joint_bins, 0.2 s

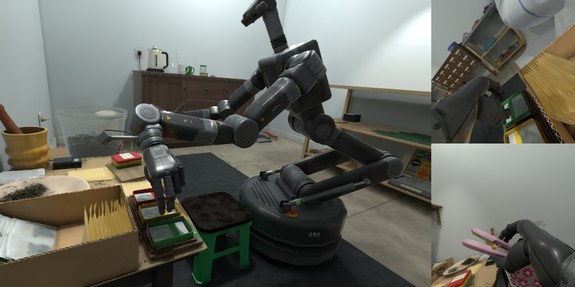R joints 63 24 -23 51 -31 49 116, 752 -178 161, 27 94 -19, 78 -10 61, 35, tips 12 21 124, 24 71 125, 7 70 125, -10 41 61, -22 40 56. L joints 72 15 16 54 -53 -103 79, 590 558 88, -19 17 -97, 40 -89 -23, 20, tips 15 -29 124, 23 -64 125, 7 -65 125, -10 -40 66, -22 -39 59. Torso joints 21. Base. Camera 538 1031 379, -11 -95 -28, -99 9 8

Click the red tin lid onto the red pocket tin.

128 128 128 128 128 128 128 53 128 128 128 128 128 128 128 128 128 128 128 128 128 128 128 129 128 128 129 128 127 127 53 128 128 128 128 128 128 128 128 128 128 128 128 128 128 128 128 128 128 128
